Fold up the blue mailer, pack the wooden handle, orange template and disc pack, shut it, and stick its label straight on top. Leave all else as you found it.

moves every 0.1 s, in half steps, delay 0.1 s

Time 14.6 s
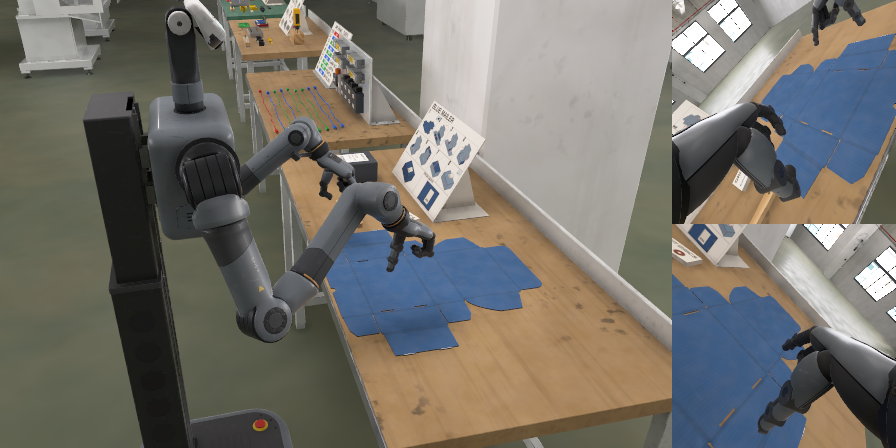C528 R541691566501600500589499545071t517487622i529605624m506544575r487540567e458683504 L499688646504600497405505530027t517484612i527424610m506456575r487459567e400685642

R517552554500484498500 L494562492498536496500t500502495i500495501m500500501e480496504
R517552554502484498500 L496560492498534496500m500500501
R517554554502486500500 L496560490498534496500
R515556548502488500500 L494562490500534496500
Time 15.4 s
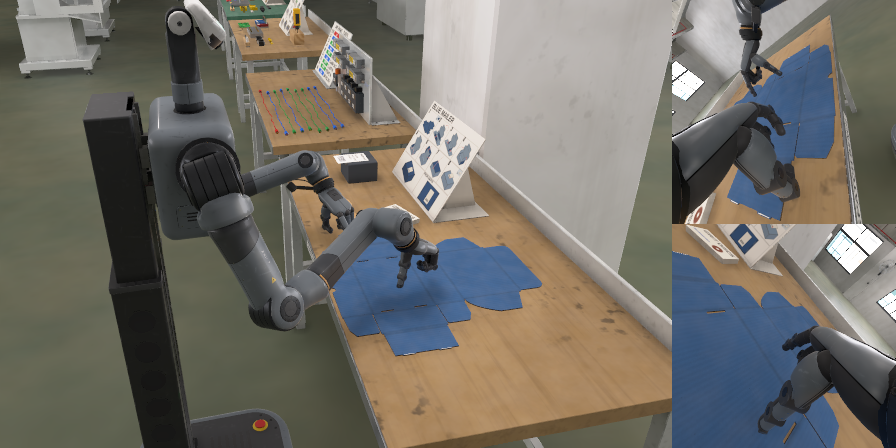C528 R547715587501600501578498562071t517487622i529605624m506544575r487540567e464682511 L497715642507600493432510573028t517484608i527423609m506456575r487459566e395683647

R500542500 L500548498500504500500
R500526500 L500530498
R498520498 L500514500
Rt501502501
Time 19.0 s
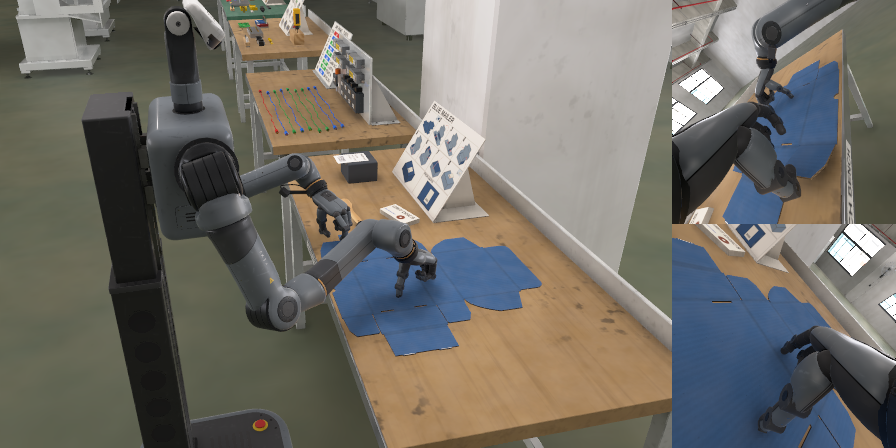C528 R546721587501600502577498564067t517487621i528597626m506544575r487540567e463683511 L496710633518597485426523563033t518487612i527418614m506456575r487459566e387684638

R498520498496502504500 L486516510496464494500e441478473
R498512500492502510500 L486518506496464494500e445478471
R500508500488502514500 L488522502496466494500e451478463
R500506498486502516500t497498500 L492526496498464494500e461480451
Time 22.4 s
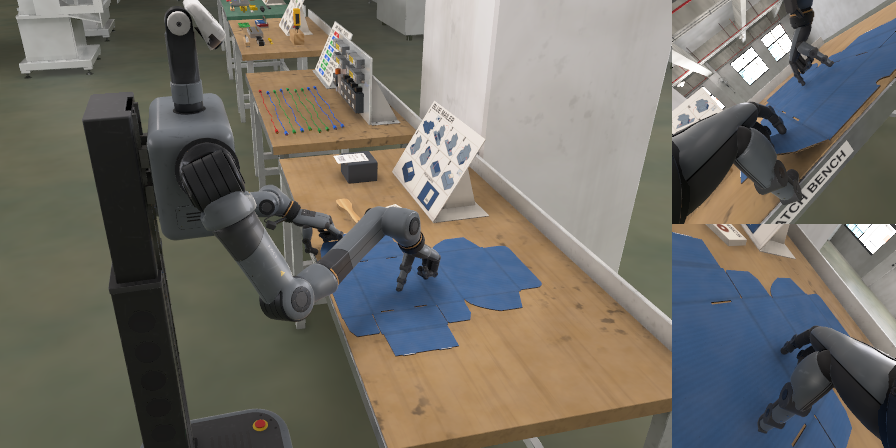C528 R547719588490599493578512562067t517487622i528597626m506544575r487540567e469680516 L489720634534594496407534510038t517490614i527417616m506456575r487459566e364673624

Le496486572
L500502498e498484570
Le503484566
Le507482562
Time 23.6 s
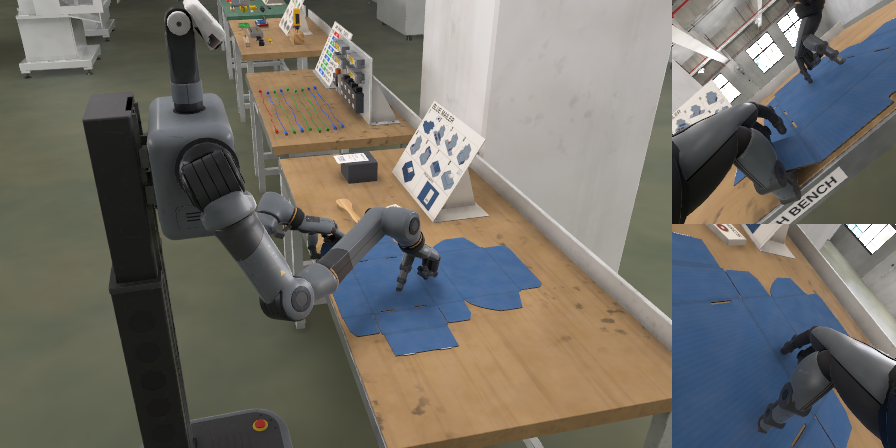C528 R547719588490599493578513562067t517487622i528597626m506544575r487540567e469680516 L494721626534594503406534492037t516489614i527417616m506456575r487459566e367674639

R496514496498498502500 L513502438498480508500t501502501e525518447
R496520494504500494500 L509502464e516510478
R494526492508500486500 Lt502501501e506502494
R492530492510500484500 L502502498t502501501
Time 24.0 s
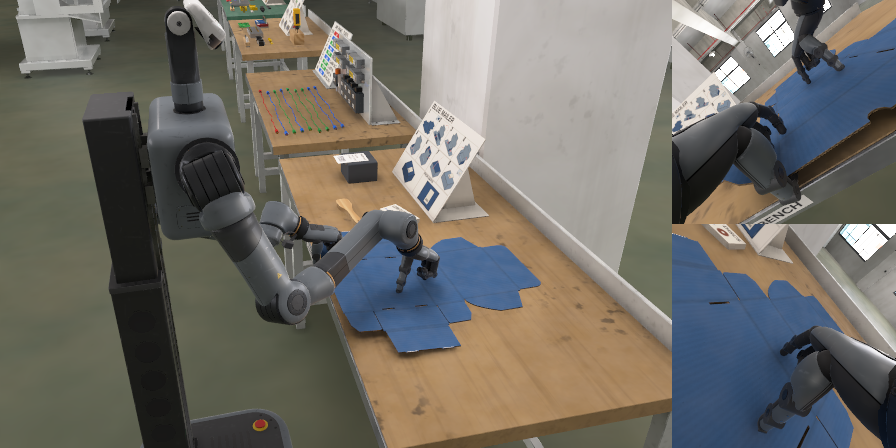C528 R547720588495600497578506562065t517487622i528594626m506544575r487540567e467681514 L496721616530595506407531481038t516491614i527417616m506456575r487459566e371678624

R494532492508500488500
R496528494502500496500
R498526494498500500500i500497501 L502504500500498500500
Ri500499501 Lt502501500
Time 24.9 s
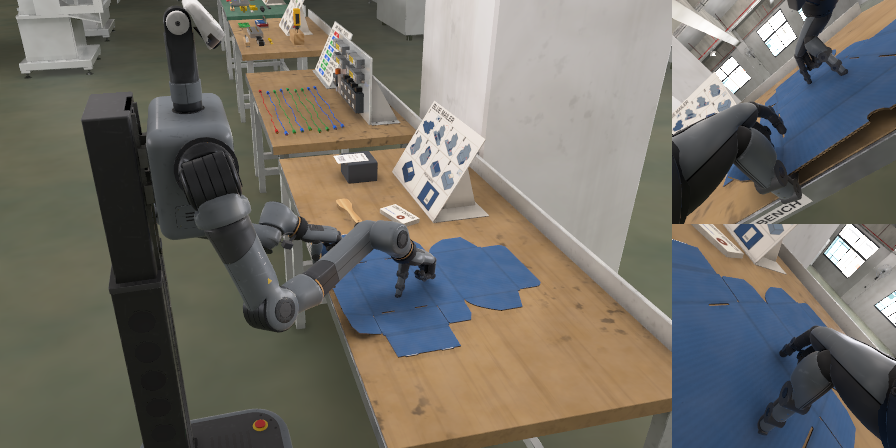C528 R546721588504600503578495563065t517486622i528592627m506544575r487540567e461683511 L495721616530595506407531480037t517490614i527417616m506456575r487459566e371677624

R496530490500496502500i501506498 L509474468480510502500
R496530490500496500500t501503501i500505498 L517466464476512503500
R496528490t501504501i501505499 L525468469480510506500
L531470471482510508500t501498499
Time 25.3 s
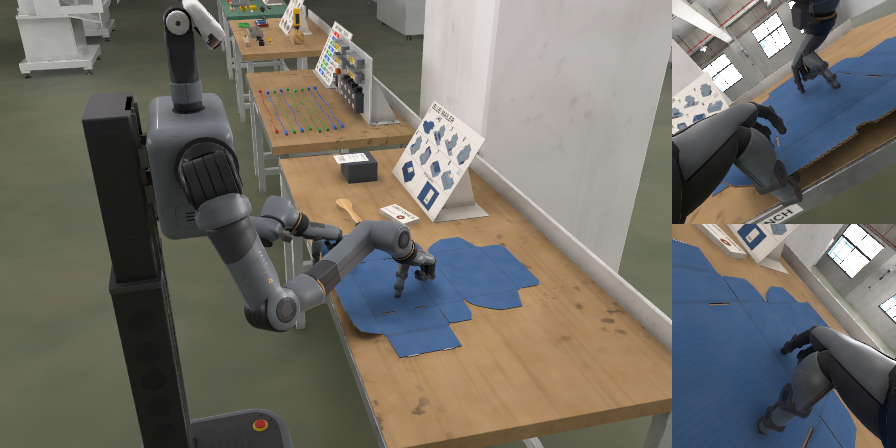C528 R546721587502600502576497565068t517486621i528597625m506544575r487540567e462683510 L496717611529595494406528482041t517494616i527417616m506456575r487459566e373678628

Rt501504501i500501500 L533470471482508508500t502497499
R498528492t501505501i500499500 L543470467478512510500
Rt501505501 L557466461472516509500t502496499
Rt501506501i500498500 L569468470478514512500t502496498
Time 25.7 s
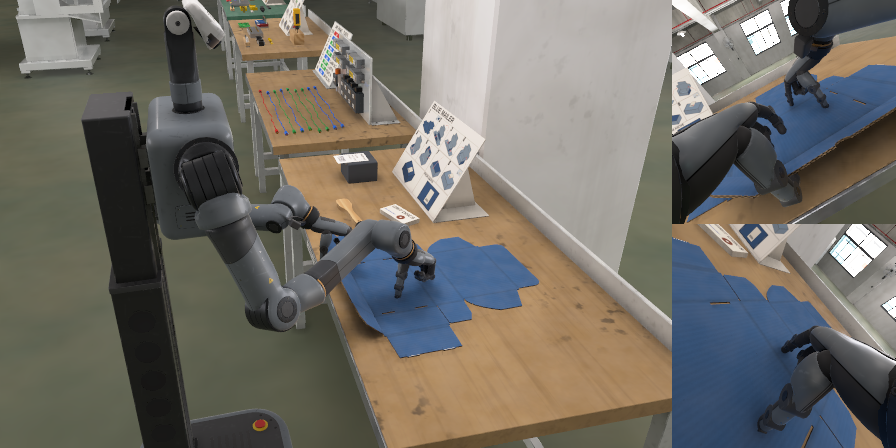C528 R546721587501600502576498565068t517487621i528600625m506544575r487540567e462683510 L502712604523595478403520486041t517493615i527417616m506456575r487459566e382682633

Ri500497501 L570478486490508512500t502495498
Rt500506501i499496501 L560488499
Rt500505501i499495502 L546494505
Ri500494502 L512502522510496504500e514500512
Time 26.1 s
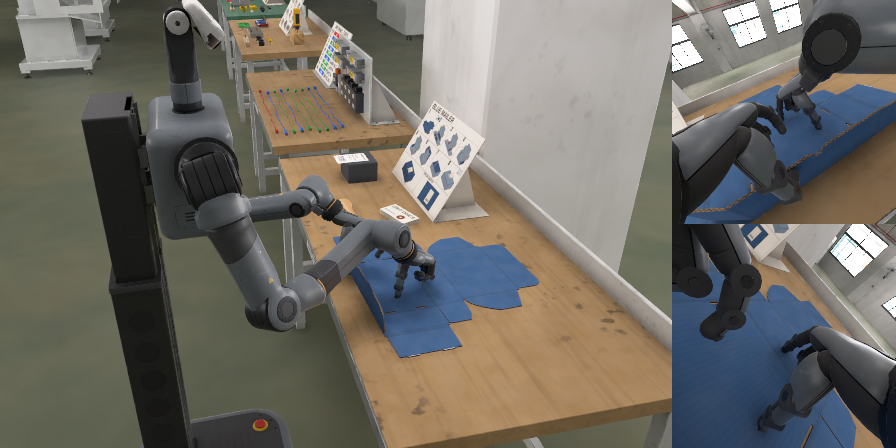C528 R546721587501600501576498565068t518488621i528600625m506544575r487540567e463683510 L515707599515593467401513491038t518491614i527417616m506456575r487459566e400686636

L475506543522492506500t500498501i500499501
L459510559532492509500t498503508i500494509
Rt499505501 L457512565536494507500t497507510i500495508
R500528494500500496500i500496500 L463518565534498505500t498504508
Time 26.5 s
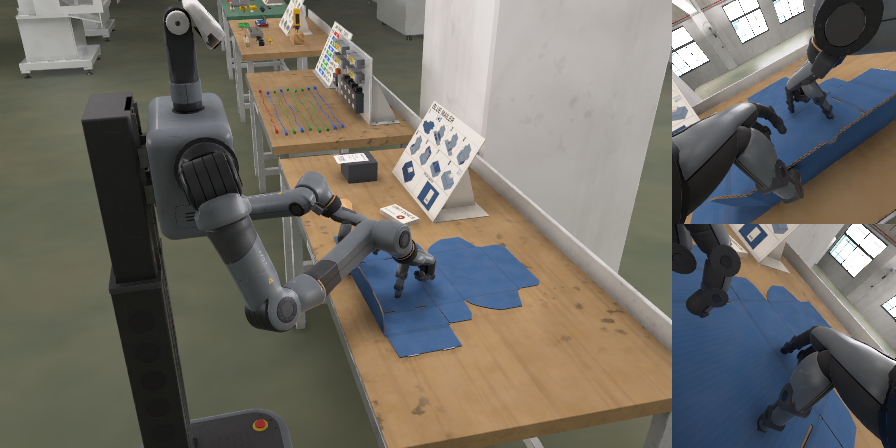C528 R546721587501600502576498565067t518487621i528598626m506544575r487540567e462683510 L511708607512597481401510489040t519492616i527414619m506456575r487459566e398686639

R500524494500500498500i500497500 L469526561528500503500t499499503i500498501
Rt499505501i500498500 L481522544518502502500t499495500
R500522494500500498500 L494512520t499498499
Rt498504501i499496501 Lt499501499
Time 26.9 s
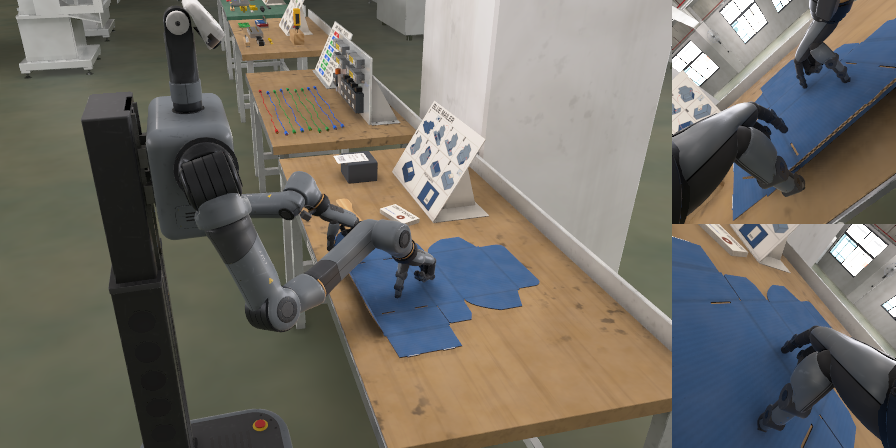C528 R546721587501600501576498565067t518488622i528599625m506544575r487540567e463683510 L503712620511599500401511491046t518495624i528409625m506456575r487459566e390683644

Lt499503499
Ri499495501
L504500500t500502500
Ri500495501
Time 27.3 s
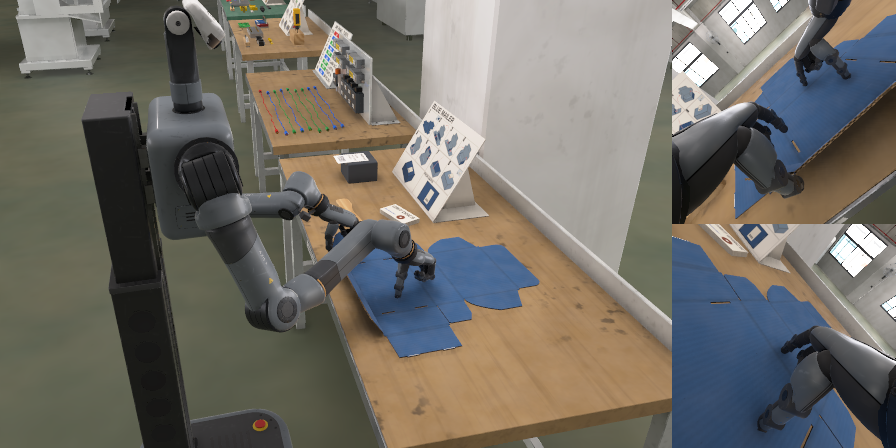C528 R546721587501600501576498565067t518488622i528599625m506544575r487540567e462683510 L503712621510599501401510491048t517497623i528409625m506456575r487459566e390683645

L508502500
Ri500494501 Lt500499500
hold
Rt498505500 Lt501498501
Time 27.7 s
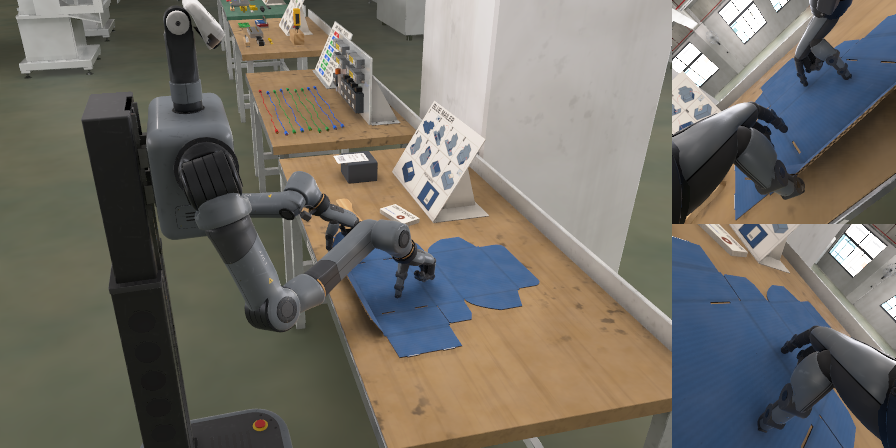C528 R546721587501600501576498565067t517488622i528599625m506544575r487540567e462683510 L504712621510599501401510491050t516499623i528409625m506456575r487459566e391683645

Ri499493501
Ri499493502 Lt501498501
Rt498505501i499492502
hold
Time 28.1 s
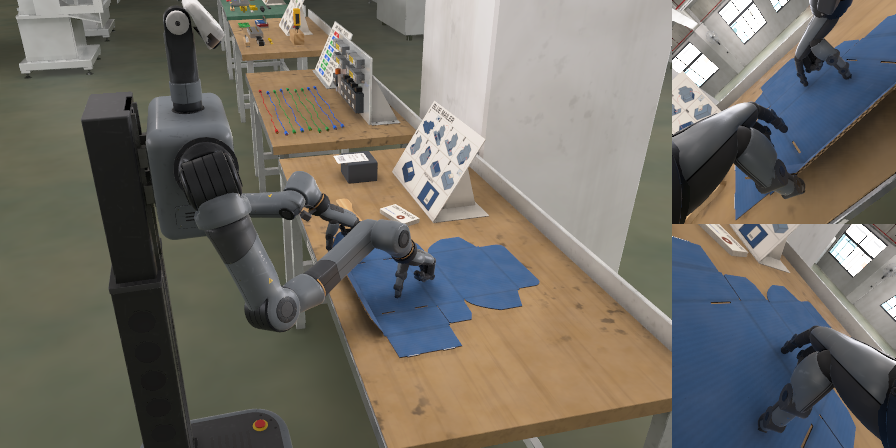C528 R545721587501600501576498565067t517488621i528598625m506544575r487540567e462683510 L503712621510599501401510491050t517499623i528409625m506456575r487459566e391683645

hold
R500524494500500500500
Lt501497500
Ri499494501 Lt501497501
Rt498505501 Lt501497501
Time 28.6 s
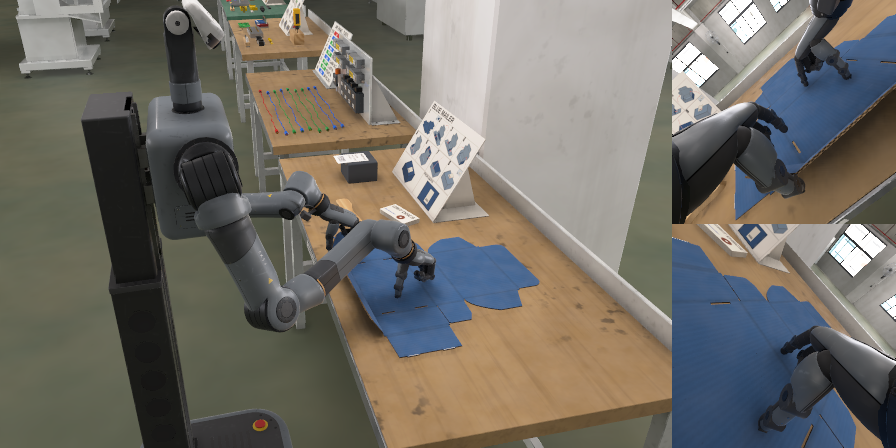C528 R545721587501600502577498564066t517488621i528597626m506544575r487540567e462683510 L503712621510599501401510491050t517498623i528409625m506456575r487459566e391683645

Lt501497501
Ri499495501
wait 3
Ri499495501
hold
Ri499496500
Lt501497500
hold
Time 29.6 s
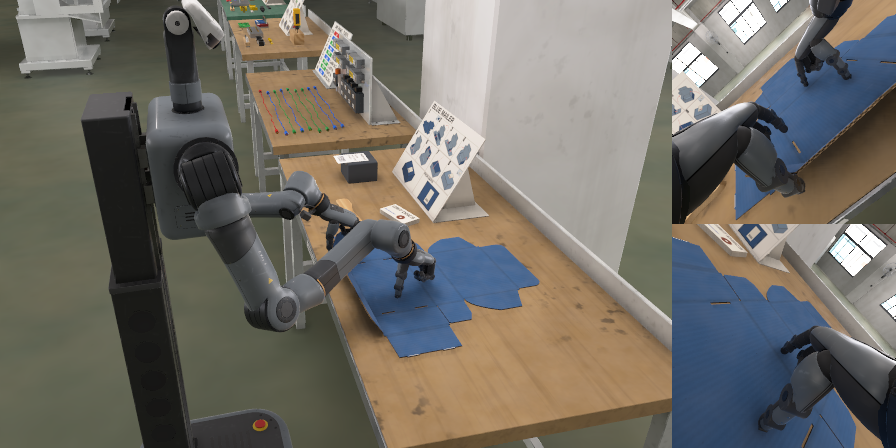C528 R545721587501600502577498564066t517488622i528598625m506544575r487540567e462683510 L503712621510599501401510491050t517498624i528409625m506456575r487459566e391683645

hold
Ri500495501
Ri499494502 Lt501498500
Ri499493502
Ri499492502
Rt499504500 L502508512498502496500
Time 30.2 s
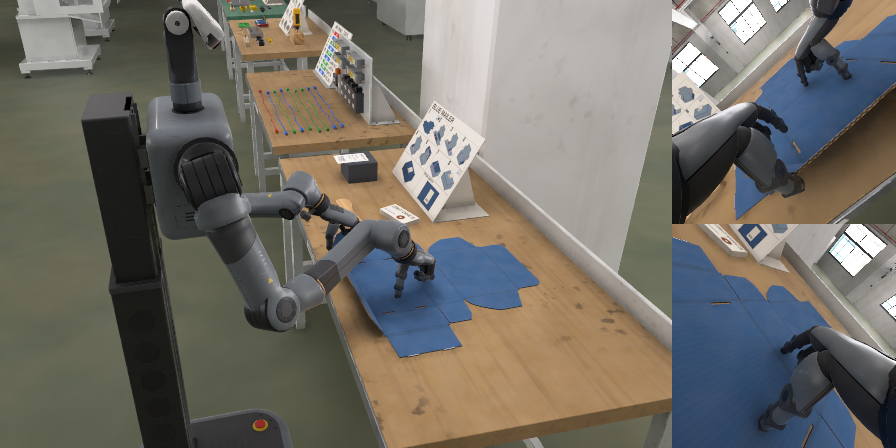C528 R545721587501600502577498564066t517488622i528598626m506544575r487540567e462683510 L503712621510599501401510491049t517498623i528409625m506456575r487459566e391683645

R500524494500498498500 L495516532494506490500t501499500
R500524492i499493501 L491520548492510486500
R498524492500496500500i499494501 L491520552492512484500
L507506540494512486500t499502500
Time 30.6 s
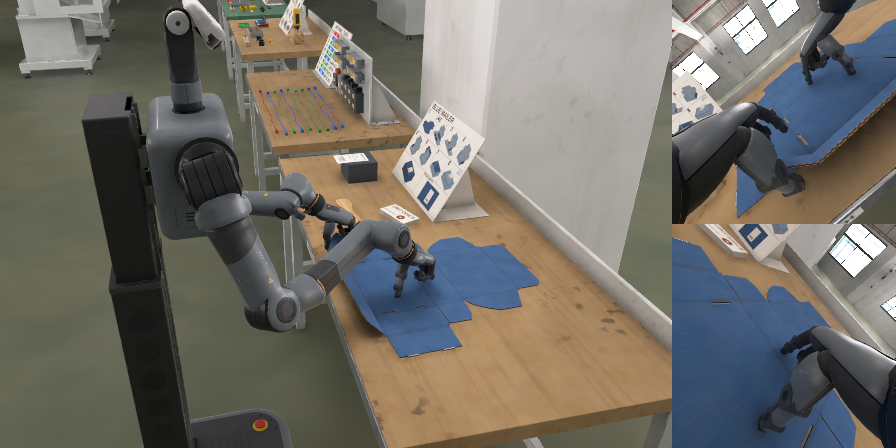C528 R545721587501600502576498565066t517488621i528597626m506544575r487540567e462683510 L502714628518598496402518496048t518497623i528409625m506456575r487459566e384679649

L531486527496510494500
Ri500494501 L548472511498510502500
L550468499498512506500
Rt497504501i499495501 L544466487498514512500t500501500e571492550
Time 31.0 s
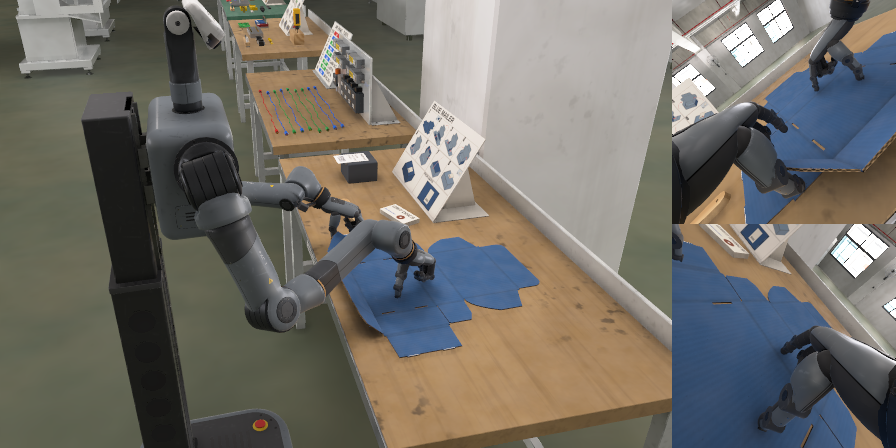C528 R545721587501600502576498566066t518488621i528597626m506544575r487540567e462683510 L508711633521597491402522504050t517499623i528409625m506456575r487459566e387676658

L539466475498514516500e579492544
L531466459498516518500
L523470447500518520500
Ri500496501 L513480434500518518500
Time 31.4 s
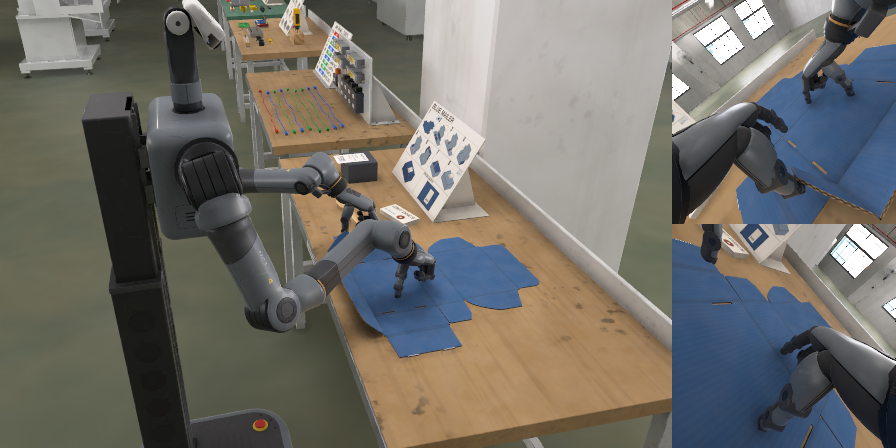C528 R545721587501600502576498565066t518488621i528597626m506544575r487540567e462683510 L515703626509599488402511515051t517499623i528409625m506456575r487459566e403675667

L504496426500518516500
L490514426500518514500t500499501
Ri500497500 L480526432500518514500
Rt497504501 L471538441500516512500
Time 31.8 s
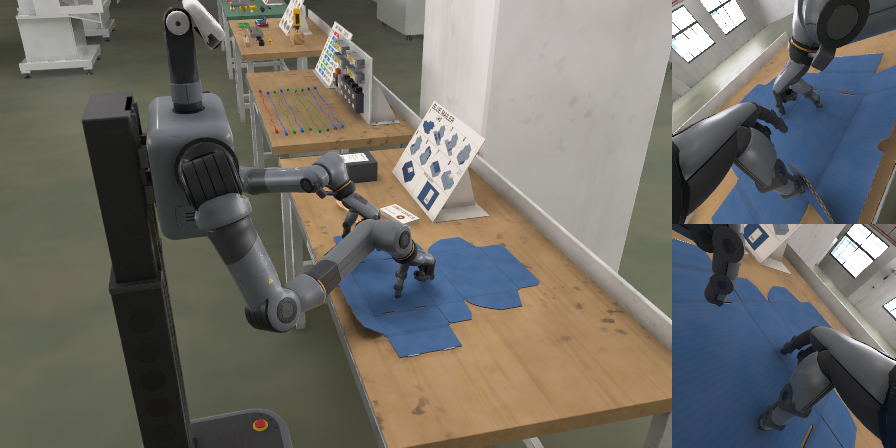C528 R545721587501600502576498565065t518489622i528597626m506544575r487540567e462683510 L514703610496599488404499528050t516499624i528409625m506456575r487459566e416675666

Ri500498500 L469546453502516510500t501500500
L473544465502512508500
Rt496504500 L480536480500508504500
L488524490
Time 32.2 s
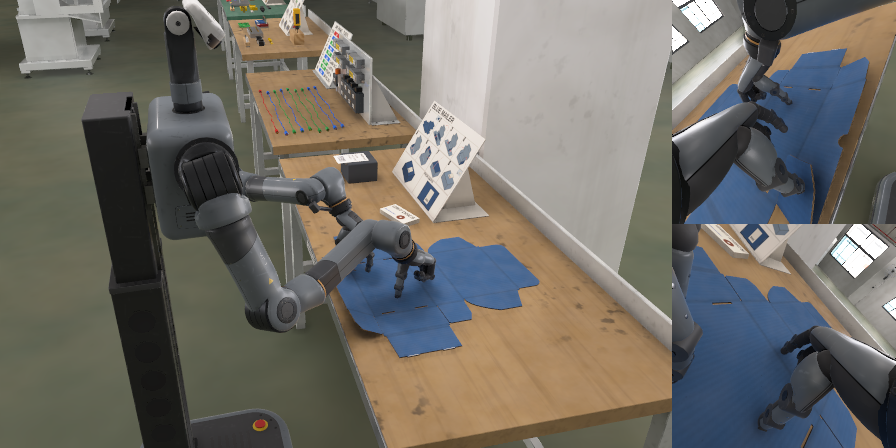C528 R545721587501600502576498565065t518489622i528597626m506544575r487540567e462683510 L507712601488599490408493538049t516498624i528409625m506456575r487459566e416677664

Ri500497501
Rt496505501 Lt501501499
hold
hold
Lt501501500
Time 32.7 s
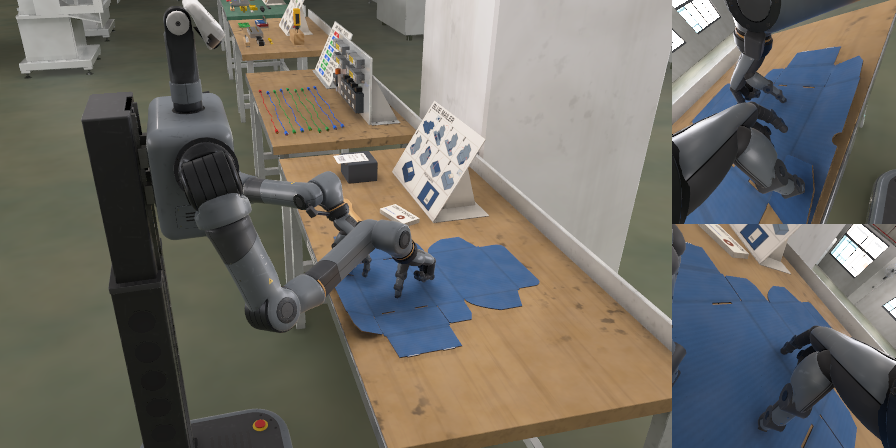C528 R545721587501600502576498565065t517488621i528597626m506544575r487540567e462683510 L506714601488599490408493539050t517499623i528409625m506456575r487459566e415677663

R500524492498498498500t496504500
hold
hold
Ri500498500
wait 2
Lt500500501
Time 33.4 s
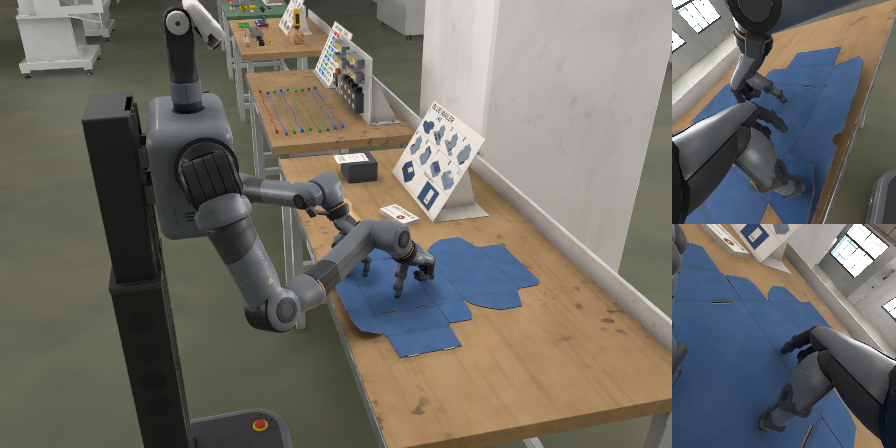C528 R545721587501600501576498565066t517489621i528598625m506544575r487540567e462683510 L506714601488599490408493539051t517499623i528409625m506456575r487459566e415677663

Ri500497501
hold
Ri500496501
hold
Lt500500499
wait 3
L500472516496502490500t500498500i500502499
Rt495504501 L501442532494506482500t500494496i500508491
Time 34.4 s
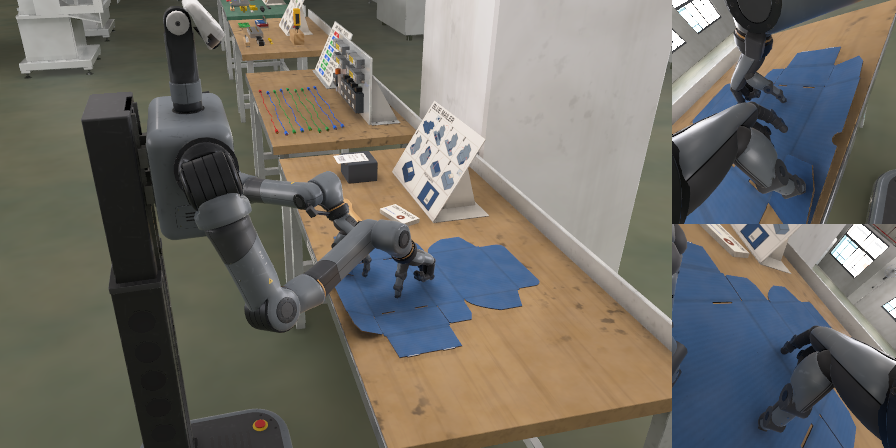C528 R545721587501600501576498565065t517489621i528598626m506544575r487540567e462683510 L506714601488599490408493539051t517499623i528409625m506456575r487459566e415677663

L523444543498512484500t500489488i499513484
L551460547502516490500t500488485i499510486
L573472554504516492500t500492495i500501501
L577478556504516492500t500489498i499508499m500500498r500500498
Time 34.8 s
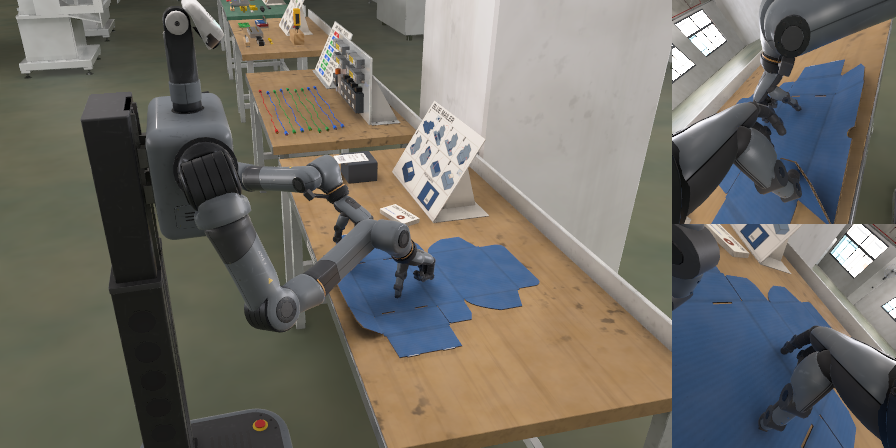C528 R545721587501600501576498565065t517489622i528597626m506544575r487540567e462683510 L510703609498599489411504546032t517488613i527422611m506456575r487459566e415672671

Rt496504500i500498500 L555484561504518492500t500499497i500501498m500500501r500500501
L528490571504520494500t500496498i499506496m500500499r500501500
L498500580502522494500t501488494i499512493m500500497r500500498
Ri500497501 L474508585500526494500t500502498i500498499m500500501r500500501
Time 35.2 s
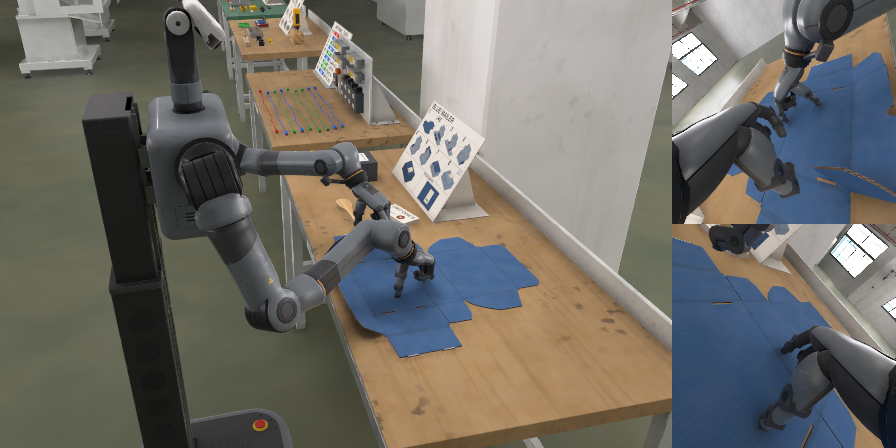C528 R545721587501600501576498565065t517489622i528598625m506544575r487540567e462683510 L521699623503600492419507558025t517482610i526425610m506456575r487460566e421665678

Ri500496501 L460512589500526496500m500500502r500500501
L460514589502524496500e447462529
L462524583502524496500e458472517
L466536577500524498500e468482511
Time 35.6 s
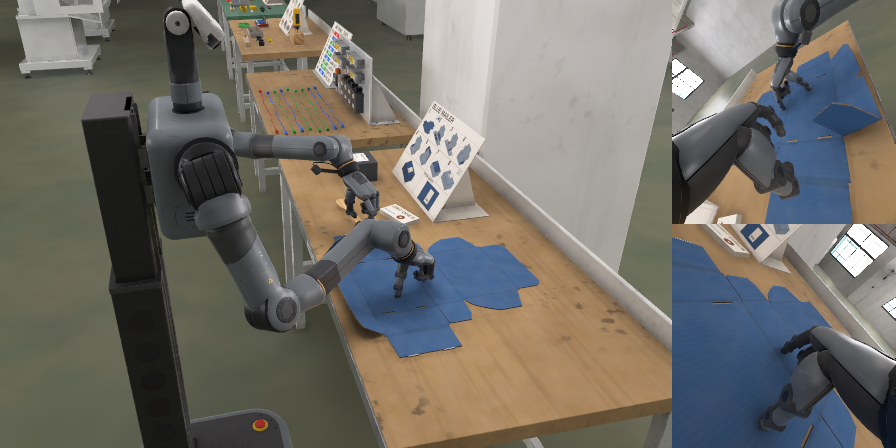C528 R545721587501600501576498565065t517489621i528598626m506544575r487540567e462683510 L514700642506599492432510572026t517483608i527424609m506456575r487460566e410656686

Ri499495501 L474556567500522500500t500501500
L483572554500520500500
L491578536500514500500
L498576520
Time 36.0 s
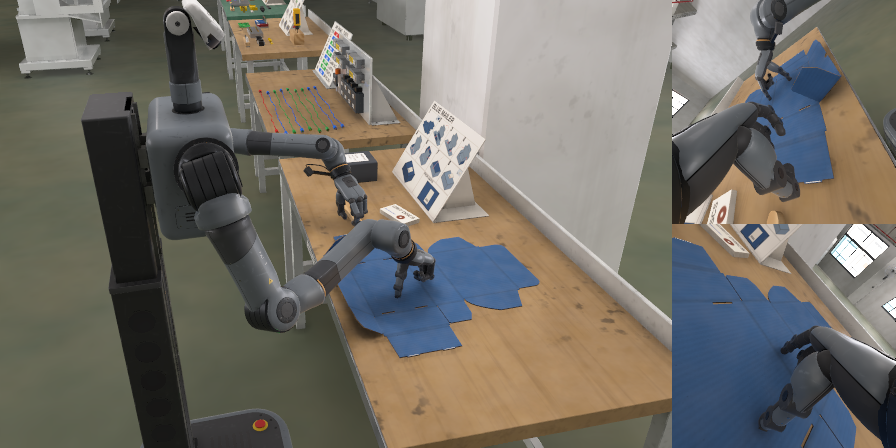C528 R545721587501600501576498565065t517489621i528597626m506544575r487540567e462683510 L507711657507599491445511583028t517484608i527424609m506456575r487460566e406654687

L500562508502502502500
L502546502
Ri499495501 L504524500
hold
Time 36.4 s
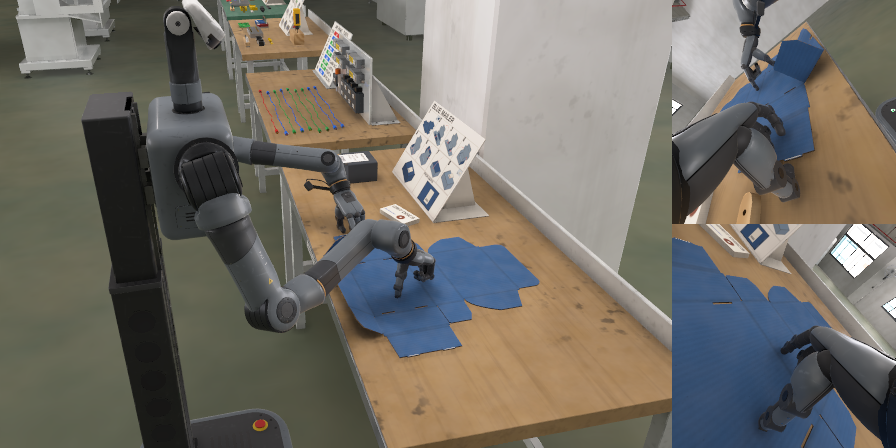C528 R545721587501600501576498565065t517489621i528597626m506544575r487540567e462683510 L506724660506599491447511584028t517484607i527424609m506456575r487460566e408658684

Ri499494501
hold
Rt497504500 Lt500501501
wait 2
Rt497504501 Lt500502501
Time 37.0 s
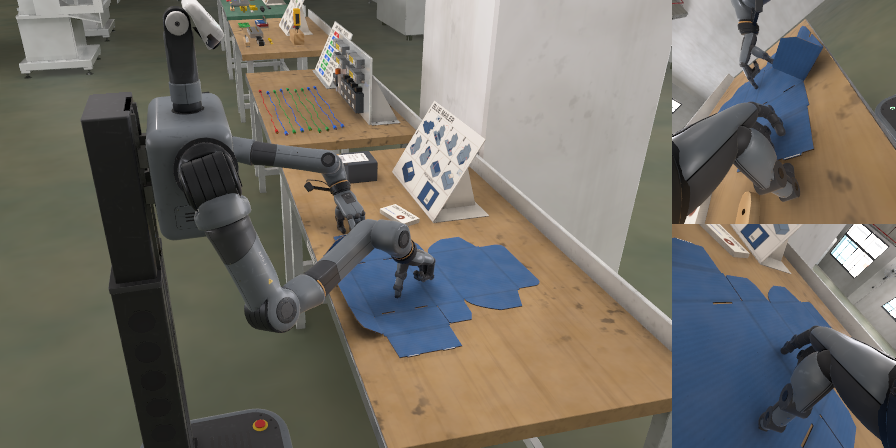C528 R545721587501600502576498565065t517488621i528597626m506544575r487540567e462683510 L506724660506600492447510584028t517484607i527424609m506456575r487460566e408658684

hold
hold
hold
Ri500494501
Lt500502501
Ri500493501
L502512500
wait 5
L504510492
R502524494 L506508484
L508508478
